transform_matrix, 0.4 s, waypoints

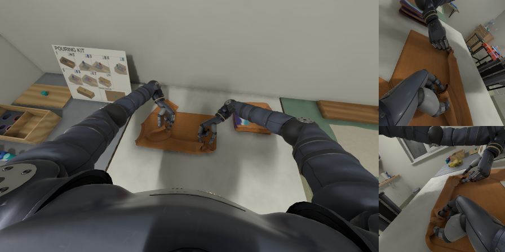R 382 -39 36, -86 1 -52, 1 100 0, 18, tips 15 24 124, 15 70 125, 6 43 74, -10 40 66, -22 39 59. L 439 192 39, -90 9 -42, -6 94 34, 18, tips 15 -24 124, 15 -70 125, 6 -44 74, -10 -40 66, -22 -39 59. Base. Head 8 60. Camera 116 9 639, 49 7 -87, 14 -99 0
right matrix: -0.517 0.010 -0.856 0.382 0.005 1.000 0.009 -0.039 0.856 0.001 -0.517 0.036; gripper: 0.018; thumb: 0.015 0.024 0.124; index: 0.015 0.070 0.125; middle: 0.006 0.043 0.074; ring: -0.010 0.040 0.066; little: -0.022 0.039 0.059
left matrix: -0.424 -0.062 -0.903 0.439 -0.332 0.939 0.092 0.192 0.842 0.339 -0.419 0.039; gripper: 0.018; thumb: 0.015 -0.024 0.124; index: 0.015 -0.070 0.125; middle: 0.006 -0.044 0.074; ring: -0.010 -0.040 0.066; little: -0.022 -0.039 0.059
base: 0.000 0.000 0.000
head: 0.141 1.049

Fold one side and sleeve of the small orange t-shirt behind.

right matrix: -0.643 0.010 -0.766 0.404 0.008 1.000 0.006 -0.038 0.766 -0.003 -0.643 0.050; gripper: 0.023; thumb: 0.015 0.020 0.124; index: 0.015 0.073 0.125; ring: -0.010 0.041 0.065; little: -0.021 0.039 0.059
left matrix: -0.575 -0.123 -0.809 0.460 -0.330 0.939 0.092 0.192 0.748 0.320 -0.581 0.052; gripper: 0.023; thumb: 0.015 -0.021 0.124; index: 0.015 -0.073 0.125; middle: 0.006 -0.044 0.073; little: -0.021 -0.039 0.059
head: 0.143 1.047
